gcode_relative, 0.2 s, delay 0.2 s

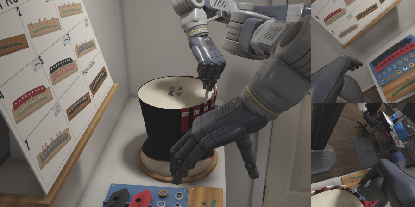R 445 -50 304, 13 2 -99, -66 74 -7, 0, tips 15 38 124, 17 50 125, 7 45 63, -10 43 56, -22 42 50. L 430 393 362, 0 0 -100, -100 0 0, 96, tips 15 12 123, 21 -106 124, 4 -106 125, -13 -107 122, -28 -104 102. Base. Camera 445 861 728, 14 -87 -46, -99 -14 -5

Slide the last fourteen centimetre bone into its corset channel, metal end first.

T1 G91 G1 X0.5 Y-0.8 Z-6.8
T1 M100 (thumb) -2.2 -10.1 3.8
T1 M100 (index) -1.0 5.5 2.2
